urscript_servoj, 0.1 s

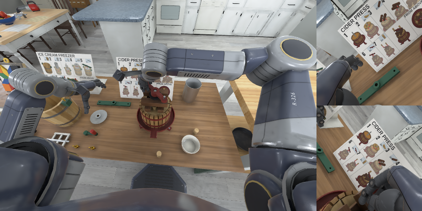R joints 7 105 -88 95 72 -75 68, 451 100 305, -1 -1 -100, 91 43 -1, 0, tips 15 59 120, 25 46 122, 4 45 120, -10 41 61, -21 40 55. L joints 88 64 -64 121 67 -88 15, 403 337 263, 0 0 -100, -100 9 0, 96, tips 15 34 109, 21 -126 109, 4 -128 111, -13 -128 107, -30 -122 87. Torso joints 559. Base. Head 5 54. Camera 105 9 670, 58 5 -81, 9 -100 0
servoj([0.1182, 1.8354, -1.5398, 1.6593, 1.2520, -1.3074, 1.1844]) # right
rq_move(255) # right
set_thumb([0.015, 0.059, 0.120]) # right
set_index([0.025, 0.046, 0.122]) # right
set_middle([0.004, 0.045, 0.120]) # right
set_ring([-0.010, 0.041, 0.061]) # right
set_little([-0.021, 0.040, 0.055]) # right
servoj([1.5386, 1.1191, -1.1246, 2.1176, 1.1719, -1.5424, 0.2660]) # left
rq_move(0) # left
set_thumb([0.015, 0.034, 0.109]) # left
set_index([0.021, -0.126, 0.109]) # left
set_middle([0.004, -0.128, 0.111]) # left
set_ring([-0.013, -0.128, 0.107]) # left
set_little([-0.030, -0.122, 0.087]) # left
set_torso([0.559])
set_base([0.000, 0.000, 0.0000])
set_head([0.0876, 0.9497])

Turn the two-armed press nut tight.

servoj([0.1872, 1.8258, -1.5472, 1.6056, 1.2706, -1.2445, 1.0756]) # right
set_thumb([0.015, 0.060, 0.118]) # right
set_index([0.023, 0.043, 0.121]) # right
set_ring([-0.010, 0.042, 0.059]) # right
set_little([-0.021, 0.040, 0.054]) # right
servoj([1.5371, 1.1228, -1.1206, 2.1205, 1.1756, -1.5456, 0.2702]) # left
set_thumb([0.015, 0.034, 0.108]) # left
set_little([-0.030, -0.123, 0.087]) # left
set_torso([0.558])
set_head([0.0855, 0.9497])
